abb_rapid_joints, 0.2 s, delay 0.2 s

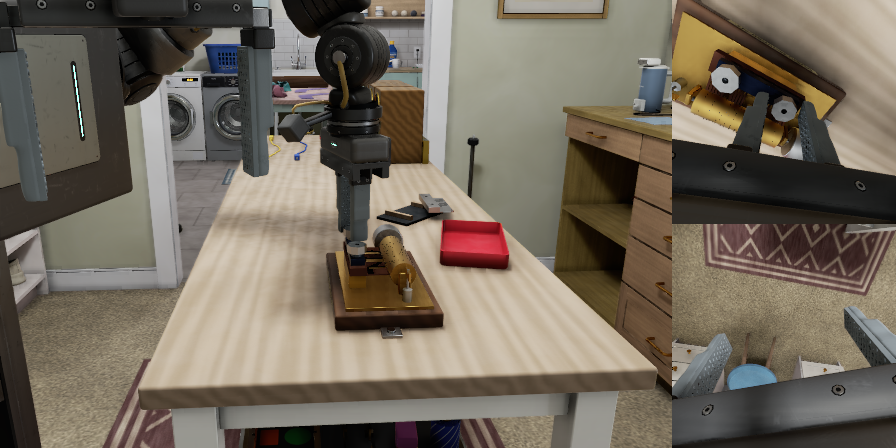R joints 146 28 -134 101 -70 44 -164, 501 -291 240, 0 0 -100, 71 71 0, 110. L joints 126 11 -127 107 -52 26 -138, 499 117 79, 0 0 -100, -63 78 0, 31. Torso joints 637. Camera 700 -572 307, -29 91 -30, 95 31 0
T_ROB_R: MoveAbsJ [146.1,28.2,-134.3,100.9,-69.8,44.3,-163.6], vmax, fine, tool0;
T_ROB_R: g_MoveTo 110.0;
T_ROB_L: MoveAbsJ [126.2,10.7,-127.4,107.1,-52.0,25.9,-137.9], vmax, fine, tool0;
T_ROB_L: g_MoveTo 30.6;
Set_torso [636.6];

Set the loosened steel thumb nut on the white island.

T_ROB_R: MoveAbsJ [146.1,28.1,-134.3,100.9,-69.8,44.3,-163.6], vmax, fine, tool0;
T_ROB_L: MoveAbsJ [127.7,9.7,-130.2,107.4,-48.7,26.5,-167.8], vmax, fine, tool0;
